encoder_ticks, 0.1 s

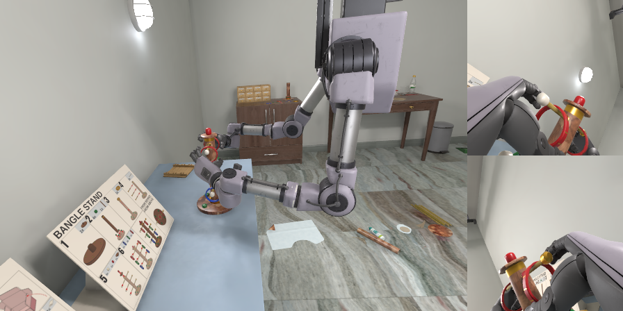R joints 25 9 66 115 -77 -28, 547 -71 1027, -28 96 -1, 83 25 50, 80, tips 15 -1 124, 25 94 126, 5 95 125, -11 40 66, -27 37 59. L joints -3 6 102 112 -39 -31, 505 72 1025, 27 -96 0, -84 -24 -49, 80, tips 15 1 124, 25 -94 125, 5 -94 125, -11 -40 66, -27 -38 59. Torso joints 519. Base. Camera 114 932 1380, 30 -88 -36, -95 -29 -7
2335,2149,2795,3361,1168,1734,80,15,-1,124,25,94,126,5,95,125,-11,40,66,-27,37,59,2015,2115,3212,3325,1599,1696,80,15,1,124,25,-94,125,5,-94,125,-11,-40,66,-27,-38,59,519,0,0,2048

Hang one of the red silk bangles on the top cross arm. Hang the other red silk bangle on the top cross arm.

2350,2165,2769,3376,1155,1726,80,15,-1,124,24,95,126,5,95,125,-11,40,66,-27,37,60,2008,2149,3215,3366,1605,1686,81,15,1,124,25,-95,125,5,-94,125,-11,-40,66,-27,-38,59,519,0,0,2048
